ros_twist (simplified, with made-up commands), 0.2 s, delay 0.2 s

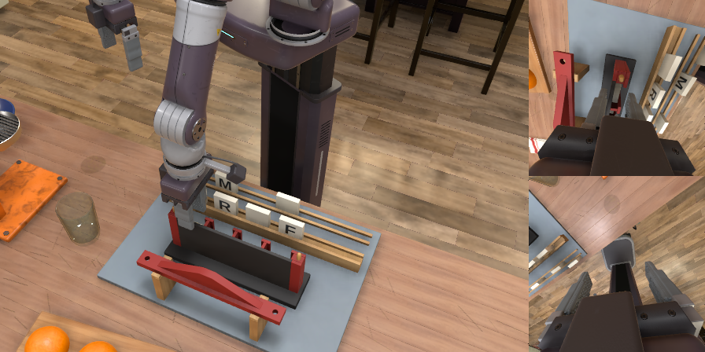R 349 -28 258, 0 0 -100, 0 -100 0, 94. L 437 323 134, 0 -1 -100, -91 -42 0, 34. Base. Camera 738 855 892, -45 -50 -74, -76 66 1

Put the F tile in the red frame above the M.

right_twist: {linear: {x: 0.000, y: 0.000, z: 0.000}, angular: {x: 0.00, y: 0.00, z: 0.00}}
right_gripper: {position: 0.094}
left_twist: {linear: {x: -0.016, y: 0.010, z: 0.018}, angular: {x: 0.00, y: 0.00, z: 0.00}}
left_gripper: {position: 0.038}
cmd_vel: {linear: {x: 0.000, y: 0.000}, angular: {z: 0.00}}
